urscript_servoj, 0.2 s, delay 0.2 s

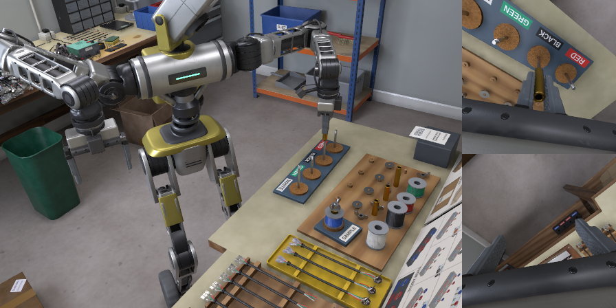R joints -13 127 21 118 -56 78 -145, 352 -305 291, 0 0 -100, 0 100 0, 110. L joints 96 106 -99 133 -94 88 -103, 252 401 146, 0 0 -100, -77 64 0, 14. Torso joints 420. Base. Camera 1229 -304 868, -77 29 -56, 39 92 -7
servoj([-0.2309, 2.2192, 0.3706, 2.0522, -0.9700, 1.3566, -2.5276]) # right
rq_move(0) # right
servoj([1.6687, 1.8554, -1.7306, 2.3250, -1.6393, 1.5399, -1.7976]) # left
rq_move(222) # left
set_torso([0.420])
set_base([0.000, 0.000, 0.0000])

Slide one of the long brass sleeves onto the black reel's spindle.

servoj([1.5796, 1.8286, -1.8325, 2.3006, -1.7468, 1.3832, -1.7813]) # left
rq_move(255) # left
set_base([0.000, 0.000, -0.0001])
